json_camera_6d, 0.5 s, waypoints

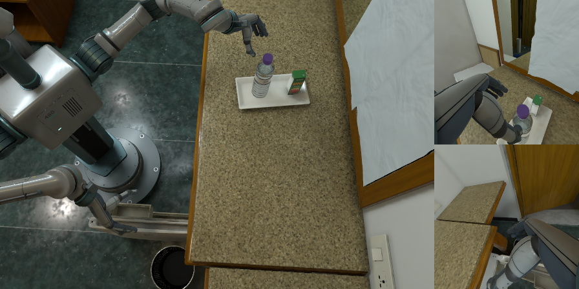R -249 201 901, 75 0 66, -2 100 3, 93, tips 15 -10 122, 21 103 119, 4 105 123, -13 105 119, -28 101 98. L 134 -328 970, 47 53 70, -45 83 -33, 74, tips 15 -3 122, 21 -92 122, 4 -92 123, -13 -93 120, -28 -93 103. Camera 1821, 0 -37 -93
{"right": {"position": [-0.249, 0.201, 0.901], "rotation": [0.663, 0.037, -0.748, -0.024, 0.999, 0.028], "gripper": 0.093, "thumb": [0.015, -0.010, 0.122], "index": [0.021, 0.103, 0.119], "middle": [0.004, 0.105, 0.123], "ring": [-0.013, 0.105, 0.119], "little": [-0.028, 0.101, 0.098]}, "left": {"position": [0.134, -0.328, 0.970], "rotation": [0.764, 0.159, -0.625, -0.446, 0.830, -0.335], "gripper": 0.074, "thumb": [0.015, -0.003, 0.122], "index": [0.021, -0.092, 0.122], "middle": [0.004, -0.092, 0.123], "ring": [-0.013, -0.093, 0.120], "little": [-0.028, -0.093, 0.103]}}

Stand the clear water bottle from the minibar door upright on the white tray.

{"right": {"position": [-0.249, 0.201, 0.901], "rotation": [0.663, 0.037, -0.748, -0.025, 0.999, 0.028], "gripper": 0.093, "thumb": [0.015, -0.010, 0.122], "index": [0.021, 0.103, 0.119], "middle": [0.004, 0.105, 0.123], "ring": [-0.013, 0.105, 0.119], "little": [-0.028, 0.101, 0.098]}, "left": {"position": [0.118, -0.346, 0.947], "rotation": [0.766, 0.160, -0.622, -0.445, 0.830, -0.335], "gripper": 0.079, "thumb": [0.015, 0.000, 0.122], "index": [0.021, -0.095, 0.121], "middle": [0.004, -0.095, 0.123], "ring": [-0.013, -0.096, 0.119], "little": [-0.028, -0.094, 0.102]}}
